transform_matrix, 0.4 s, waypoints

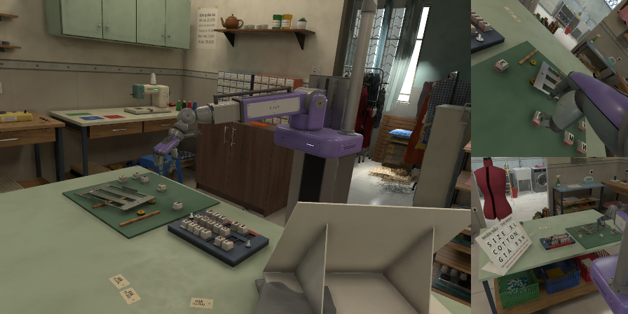R 693 -178 101, 0 1 -100, 99 12 0, 13, tips 15 25 122, 15 70 123, 6 36 86, -9 31 78, -18 32 70. Base. Camera 1357 857 518, -68 -68 -27, -72 69 8
matrix: -0.115 0.993 0.001 0.693 0.993 0.115 0.005 -0.178 0.005 0.001 -1.000 0.101; gripper: 0.013; thumb: 0.015 0.025 0.122; index: 0.015 0.070 0.123; middle: 0.006 0.036 0.086; ring: -0.009 0.031 0.078; little: -0.018 0.032 0.070
base: 0.000 0.000 0.000

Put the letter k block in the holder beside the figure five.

matrix: -0.113 0.994 -0.001 0.692 0.994 0.113 -0.001 -0.206 -0.001 -0.001 -1.000 0.073; little: -0.018 0.032 0.071
base: 0.000 0.000 -0.001
